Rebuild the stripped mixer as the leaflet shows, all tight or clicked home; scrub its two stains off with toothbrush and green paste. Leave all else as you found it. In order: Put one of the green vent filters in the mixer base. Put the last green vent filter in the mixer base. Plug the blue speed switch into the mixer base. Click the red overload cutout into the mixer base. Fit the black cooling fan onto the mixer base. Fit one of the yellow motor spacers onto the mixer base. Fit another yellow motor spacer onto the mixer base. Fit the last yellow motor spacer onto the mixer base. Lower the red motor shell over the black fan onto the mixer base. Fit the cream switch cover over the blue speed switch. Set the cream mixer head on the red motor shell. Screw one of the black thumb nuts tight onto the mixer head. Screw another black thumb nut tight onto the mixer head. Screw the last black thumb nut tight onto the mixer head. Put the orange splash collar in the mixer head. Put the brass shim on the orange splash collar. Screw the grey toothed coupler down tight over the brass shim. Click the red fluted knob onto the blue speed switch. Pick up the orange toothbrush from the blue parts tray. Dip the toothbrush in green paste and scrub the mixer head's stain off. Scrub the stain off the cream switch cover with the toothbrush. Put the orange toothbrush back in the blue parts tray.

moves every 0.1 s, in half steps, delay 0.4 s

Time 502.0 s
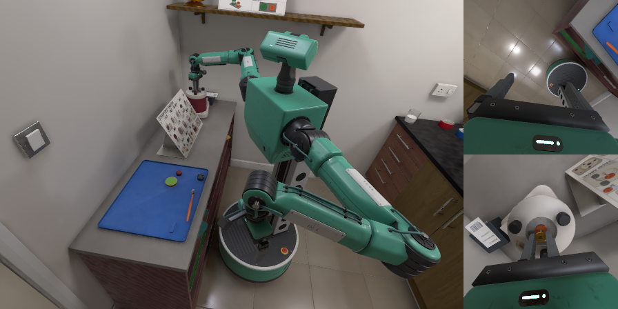C539 R442673655500600500451500413021e530601627 L522649336501600500463500593110e610617316

R503500501
R504504499
R504508499
R503508498
R502508499
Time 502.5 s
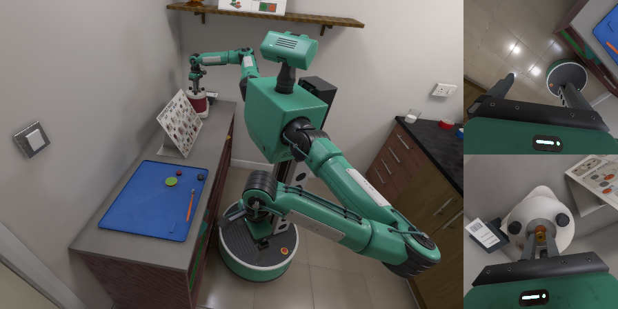C539 R442673654500600500451500413021e530601627 L522649336501600500463500593110e610617316

R502508499
R503510501
R503508501
R502508499
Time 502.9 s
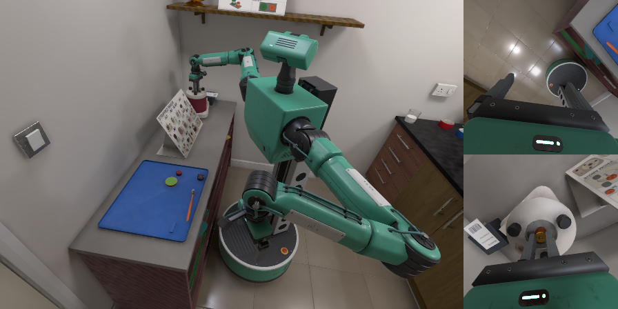C539 R442675654500600500451500413021e530601627 L522649336501600500463500593110e610617316

R502508499
R502508499
R502508499
R502506499
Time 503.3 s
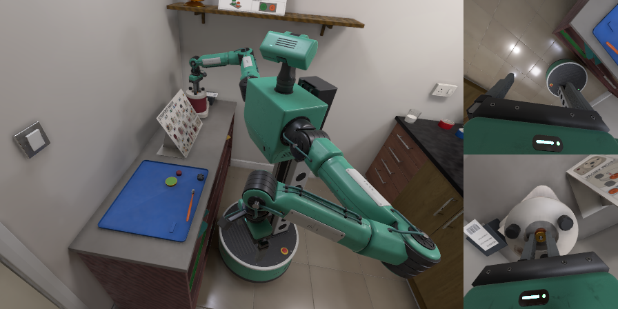C539 R442677654500600500451500413021e529602627 L522649336501600500463500593110e610617316

hold
hold
R501500502
hold
